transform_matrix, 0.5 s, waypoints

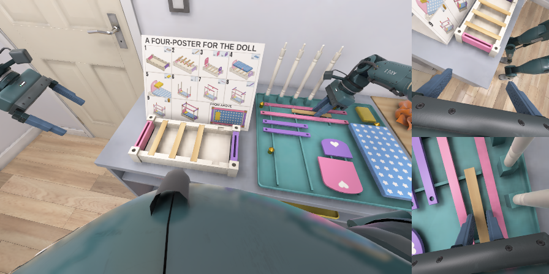R 519 -544 26, 11 28 -95, 94 -35 0, 24. L 485 311 172, -6 -57 -82, -99 11 0, 107. Base. Head -9 52. Camera 103 -12 492, 61 -10 -79, -16 -99 0
right matrix: 0.334 0.936 0.108 0.519 0.892 -0.351 0.284 -0.544 0.304 0.001 -0.953 0.026; gripper: 0.024
left matrix: -0.088 -0.994 -0.061 0.485 -0.815 0.107 -0.570 0.311 0.573 -0.001 -0.819 0.172; gripper: 0.107
base: 0.000 0.000 0.000
head: -0.157 0.911

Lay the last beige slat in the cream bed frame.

right matrix: 0.335 0.936 0.108 0.519 0.892 -0.351 0.284 -0.544 0.304 0.001 -0.953 0.019
